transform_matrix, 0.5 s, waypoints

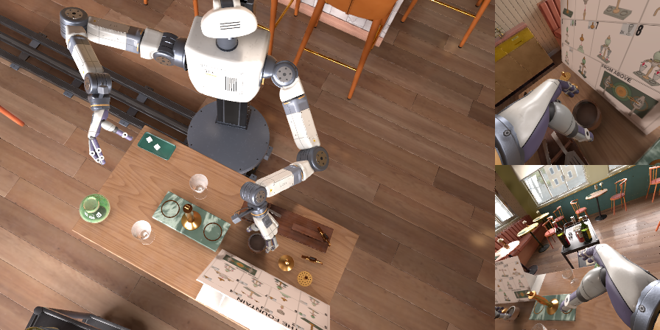R 516 -268 1081, 43 73 -53, 87 -50 0, 96, tips 15 -12 123, 21 106 124, 4 106 125, -13 107 122, -28 104 102. L 651 265 831, 22 -13 -97, -52 -85 0, 88, tips 15 5 125, 23 -98 125, 6 -98 126, -10 -40 66, -22 -39 60. Base. Camera 987 220 2407, -36 -4 -93, -21 98 5
right matrix: 0.263 0.866 0.425 0.516 0.462 -0.500 0.733 -0.268 0.847 0.004 -0.531 1.081; gripper: 0.096; thumb: 0.015 -0.012 0.123; index: 0.021 0.106 0.124; middle: 0.004 0.106 0.125; ring: -0.013 0.107 0.122; little: -0.028 0.104 0.102
left matrix: 0.823 -0.524 0.218 0.651 -0.508 -0.851 -0.131 0.265 0.254 -0.003 -0.967 0.831; gripper: 0.088; thumb: 0.015 0.005 0.125; index: 0.023 -0.098 0.125; middle: 0.006 -0.098 0.126; ring: -0.010 -0.040 0.066; little: -0.022 -0.039 0.060
base: 0.000 0.000 0.000

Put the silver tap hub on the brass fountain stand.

left matrix: 0.822 -0.524 0.222 0.655 -0.506 -0.852 -0.138 0.260 0.262 0.001 -0.965 0.804; index: 0.024 -0.098 0.126; ring: -0.010 -0.041 0.067; little: -0.021 -0.039 0.060
